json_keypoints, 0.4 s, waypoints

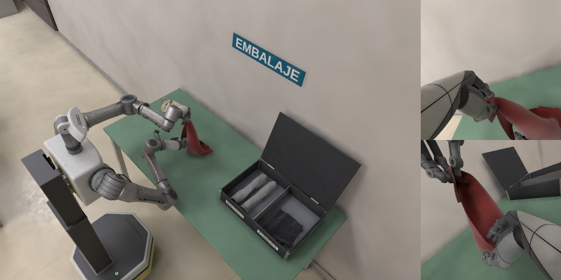R 661 -24 107, 77 40 -50, 47 -88 0, 31, tips 15 28 133, 25 75 135, 7 76 135, -11 77 132. L 696 -54 278, 16 9 -98, -87 -46 -18, 0, tips 18 -47 132, 24 -60 135, 6 -58 134, -11 -54 131. Base. Camera -152 -1105 1603, 47 47 -75, 72 -69 2
{"right": {"points": [569.1, -72.4, 167.7, 648.9, -1.2, 107.5, 672.9, -46.7, 107.5], "thumb": [14.9, 27.8, 133.3], "index": [24.6, 75.1, 134.7], "middle": [6.8, 75.9, 134.9], "ring": [-11.3, 77.2, 131.5]}, "left": {"points": [676.9, -64.3, 395.8, 687.2, -58.7, 276.0, 704.6, -49.5, 279.6], "thumb": [18.1, -46.7, 132.1], "index": [24.2, -60.5, 135.3], "middle": [6.2, -57.6, 133.9], "ring": [-11.4, -53.9, 131.0]}, "base": [0.0, 0.0, 0.000]}

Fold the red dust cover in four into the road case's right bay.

{"right": {"points": [577.9, -67.6, 159.0, 657.0, 5.3, 99.0, 682.8, -43.6, 99.0], "thumb": [14.1, 24.9, 134.1], "index": [25.3, 76.2, 134.9], "middle": [5.8, 76.7, 135.0], "ring": [-11.4, 77.1, 131.5]}, "left": {"points": [676.9, -64.4, 395.7, 687.2, -58.8, 275.9, 704.6, -49.6, 279.5], "thumb": [20.0, -67.4, 122.2], "index": [21.9, -45.0, 129.0], "middle": [5.8, -52.8, 131.7]}}
